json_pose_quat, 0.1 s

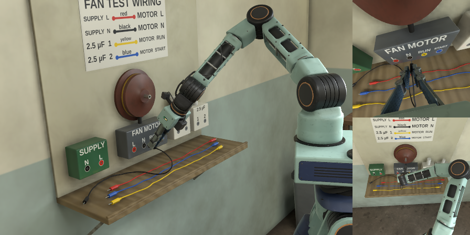R 597 -86 111, 61 -24 -76, -36 -93 0, 12. Camera 96 1273 588, 28 -92 -26, -96 -28 -5
{"arm": {"position": [0.597, -0.086, 0.111], "rotation": [0.066, 0.922, -0.173, 0.341], "gripper": 0.012}}

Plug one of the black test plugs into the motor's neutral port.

{"arm": {"position": [0.600, -0.088, 0.111], "rotation": [0.062, 0.921, -0.174, 0.343], "gripper": 0.000}}
